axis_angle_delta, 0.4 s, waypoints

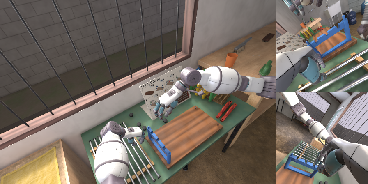R 608 138 275, 2 28 -96, 13 95 28, 18, tips 22 39 153, 34 78 154, 9 77 154. L 670 304 59, 0 -4 -100, -1 100 -4, 19, tips 21 -38 153, 34 -77 155, 9 -78 154. Base. Camera 211 444 918, 68 -30 -67, -51 -85 -13

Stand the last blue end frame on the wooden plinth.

right position: 7.1 -13.0 2.0; rotation: -0.19 0.05 -0.98 17.4; thumb: 0.0 0.0 0.0; index: 0.0 -0.1 0.0; middle: 0.0 0.0 0.0
left position: -0.1 0.0 0.0; rotation: -0.05 0.17 -0.98 0.5; gripper: 1.9; thumb: 0.0 0.0 0.0; index: 0.0 0.0 0.0; middle: 0.0 0.1 0.0
base: 0.0 0.0 0.0
